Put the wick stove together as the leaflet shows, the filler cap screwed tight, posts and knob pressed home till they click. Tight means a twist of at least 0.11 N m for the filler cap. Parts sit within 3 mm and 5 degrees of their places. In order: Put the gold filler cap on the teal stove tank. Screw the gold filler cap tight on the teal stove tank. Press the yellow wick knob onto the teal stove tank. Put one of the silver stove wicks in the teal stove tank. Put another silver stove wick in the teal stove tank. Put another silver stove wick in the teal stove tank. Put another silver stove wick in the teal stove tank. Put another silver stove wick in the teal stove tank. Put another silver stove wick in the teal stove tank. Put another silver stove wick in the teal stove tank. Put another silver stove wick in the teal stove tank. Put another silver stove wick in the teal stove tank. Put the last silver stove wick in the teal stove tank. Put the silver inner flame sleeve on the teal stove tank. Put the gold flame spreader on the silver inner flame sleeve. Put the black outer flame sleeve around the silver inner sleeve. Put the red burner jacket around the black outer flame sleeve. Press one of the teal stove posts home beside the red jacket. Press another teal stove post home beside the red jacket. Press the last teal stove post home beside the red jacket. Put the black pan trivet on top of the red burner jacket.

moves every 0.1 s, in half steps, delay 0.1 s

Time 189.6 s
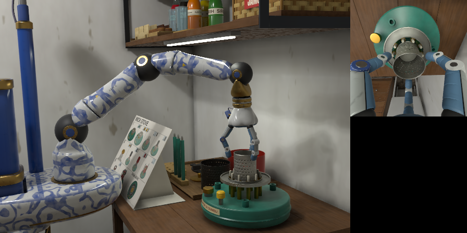C509 R554581560504600501599496486083t500450646i543524646m457525646e477512591

R500480500
hold
R500498500
hold
R500498504t500503500i497499500m502498500
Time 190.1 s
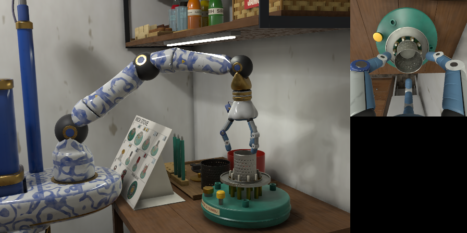C509 R554578560504600501599496486083t500450646i543524646m457525646e476512591

R508490525500498500500t500509500i492496500m507496500
R516482549500496500500t500512500i489494500m510494500
R516488580500490502500t500512500i490494500m510494500
R510504599500486502500t500512500i490494500m510494500
R499516610498480502500t500512500i490494500m510494500
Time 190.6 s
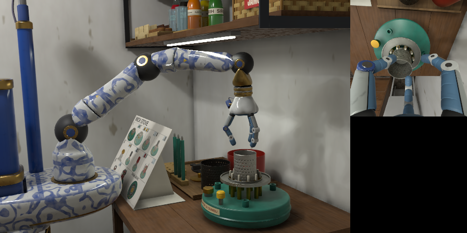C509 R556576575503600501600497493054t500466647i531518646m469518647e476513597

R487522609498478500500t500511500i490494500m510494500
R475524606500476500500t500505498i494496498m507496498
R465524604500476502500t500519492i476486488m525486488e465480555
R460524601500474502500t500502500i497499500m503499500e464480553
R454526599500474502500t500510496i487493494m513493494e460480547
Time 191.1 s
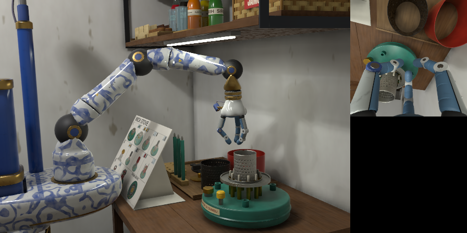C509 R549582603502600500599498514011t500484642i511506641m489506641e468508611

R448524596500474502500t500493504i509505505m491505505e459478541
R444524594500474502500t500494503e457480537
R442522592500476502500i509505505e457480533
R438520591500478502500e457482531
R436516591500482502500e458484529
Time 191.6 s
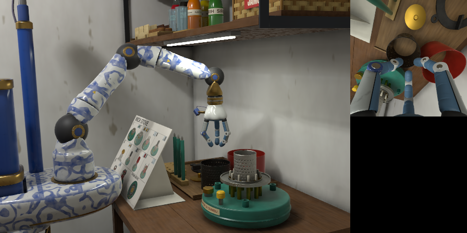C509 R534589628501600500593499536028t500477646i519511646m481511646e456502621

R439516589500484502500e460488527
R447518578502488502500e470494524
R459516561502494502500
R477510534
hold
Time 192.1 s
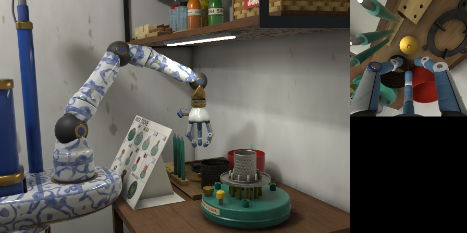C509 R522593646500600500590500544029t500477646i520511647m480511646e449500627

hold
R500500498
R500504500
R500524500
R500548500
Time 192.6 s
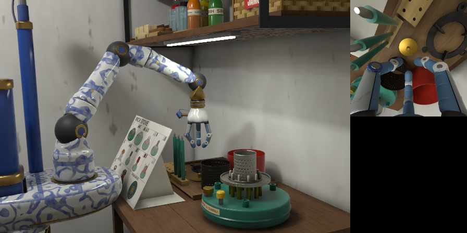C509 R522595646500600500590500544029t500477646i520511647m480511646e449501627

R500564500
R500574500
R500578500
R500576498
R500568498
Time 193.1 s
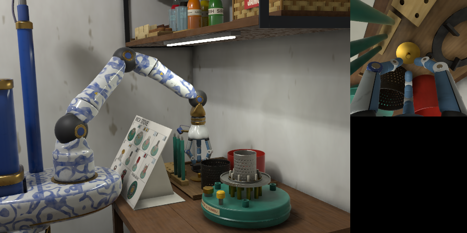C509 R522614646499600500590501544029t500477646i520511647m480511646e455508631

R500558498
R500544500
R500530500
R498516500
hold
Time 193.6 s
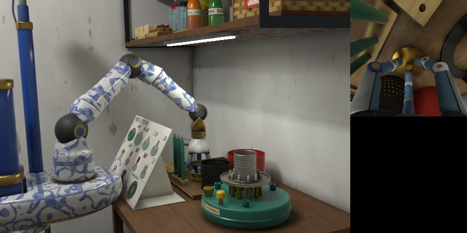C509 R522625645500600500590500544029t500477646i520511647m480511646e459512633

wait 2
Rt500503500i498499500m502499500
Rt500505500i496498500m503498500
Rm504498500
Rt500505500i496497500m504498500
Rt500505500i496497500m504498500
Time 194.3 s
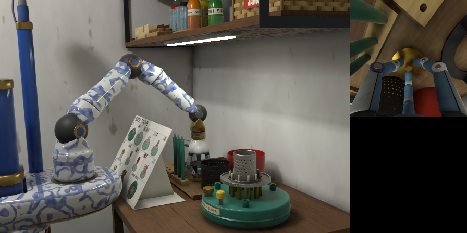C509 R522625645500600500590500544021t500482646i516510647m483510646e459512632

Rt500505500i496497500m504498500
Rt500505500i495498500m504498500
Rt500499500i495498500m499500500
Rt500499500i495498500m499500500
Rt500504498i497498498m504497498
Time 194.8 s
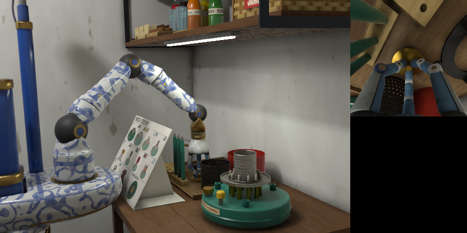C509 R521625645500600500590500544013t500485647i510506647m485509647e459512632

Rt500510496i491495494m511493495
Rt500513494i487492491m516491491
R500496500t500510496i489494494m512493494
R500474500
R502448502e480480498
R509422507500502500500
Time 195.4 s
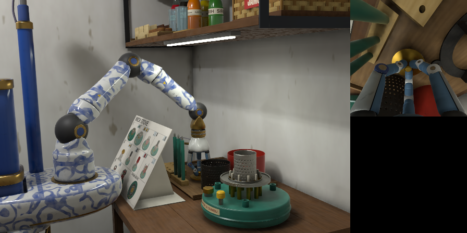C509 R522620645500600500590500544009t500488647i509505646m487508647e457510632

R521404508500506500500t500510495i489494493m513491493
R536400497500510500500t500511494i488493492m514491492
R550406482500512500500t500512493i486492491m516490490
R561420461500514500500t500513493m517489490
R565434443500514500500i486492491
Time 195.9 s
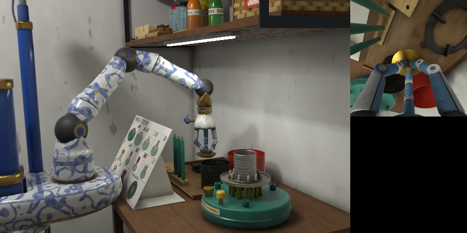C509 R532596643500600500593500536009t500488646i509505646m487508646e457506627

R564446427500516500500
R561454419500518500500
R556460410500518500500
R552466406500518500500
R546470403500518500500e537520463
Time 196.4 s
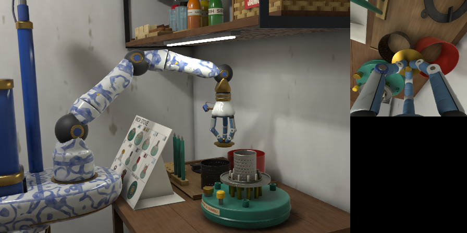C509 R548583621499600500598500521009t500488646i509505646m487508646e468510617

R542472401498518500500
R536474399498518500500
R531476396500518498500
R525476394500518498500
R519476393500516500500i486493491
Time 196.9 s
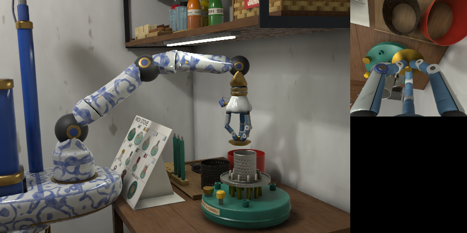C509 R557577595500600500600500505009t500488646i509505646m487508646e477515604

R511478393500514500500
R501478392498512500500
R489474395498510500500
R480478400500508500500
R478498424500506500500
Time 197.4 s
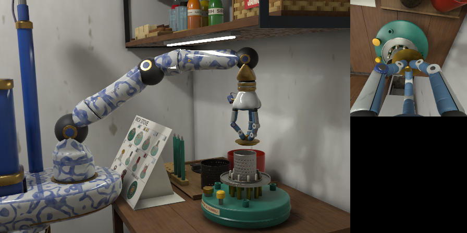C509 R557571567499600500600501494009t500488646i509505646m487508646e480516589

R480514454
R488514481
hold
hold
Ri486494491m517489489
R500502502
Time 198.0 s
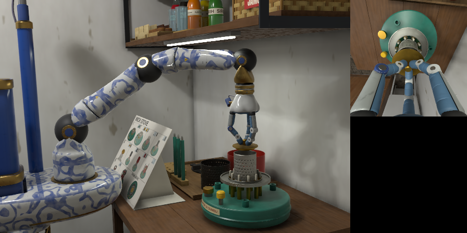C509 R554573560500600500600500493009t500488646i509505646m487508646e478514588

R498510502502500502500
R498516504
R500518502502500502500
R500516502
R500516500
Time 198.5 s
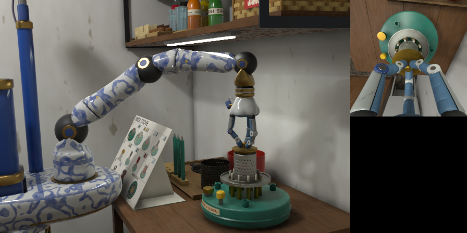C509 R554576561498600501600502493009t500488646i509505646m487508646e479515588

R500514500
hold
hold
hold
Rt500507497i493497496m509494495
Rt500501500i499500500m501500500
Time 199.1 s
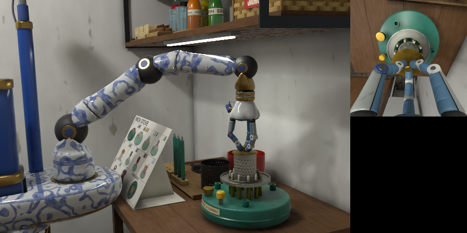C509 R554578561498600501600502493009t500488646i509505646m488508646e479515588

Rt500499500i501500500m499500500
R500500500t500498500i501501500m499500500
Rt500498499i501501499m498501499
Rt500498500i502502500m498501500
Rt500491500i508505500m492504500
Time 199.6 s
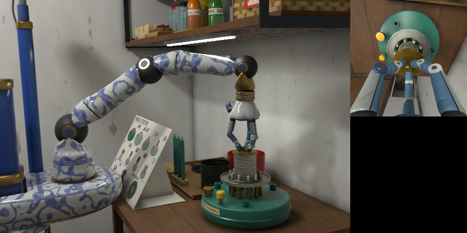C509 R554578561498600501600502493014t500485646i511507646m485510646e479515588

R500496500t500486500i513507501m487507501
R500478502t500483500i517509501m482509501e502502502
R503460510t500483500i517510500m483509500
R511468543500498500500t500483500i517510500m484508500
R518492574t500482500i517510500m485508500
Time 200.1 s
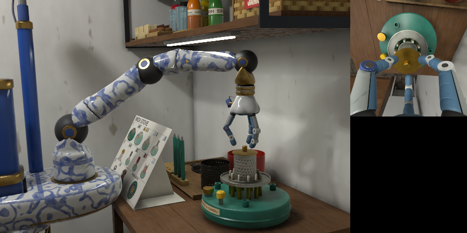C509 R555573564498600501600502493063t500461647i533519647m464521647e479516589

R512514595500498500500t500482500i517509500m485509500
R498526598500496498500t500482500i516509500m484509500
R484534595500496498500t500483500i516509500m484509500
R474540594500496498500t500483500i515509500m485509500
R467542590500496500500m491505499
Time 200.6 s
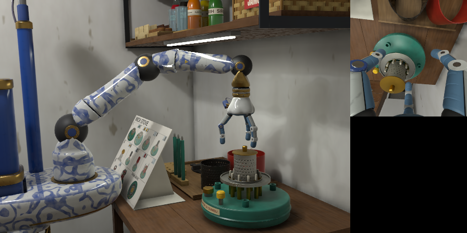C509 R553580589499600501600501496120t500432647i558533647m440535647e474512604

R461542585500494500500m497502499e463480557
R457546583
R455546581500496500500
R452548576500496500500
R450550572500496500500
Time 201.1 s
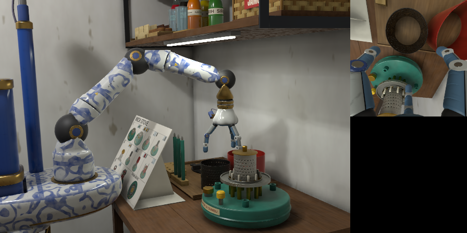C509 R542592611499600500600501500130t500426647i563536647m437536646e464507617

R461554555
R475550534
R489530515500500500500
hold
R500500500
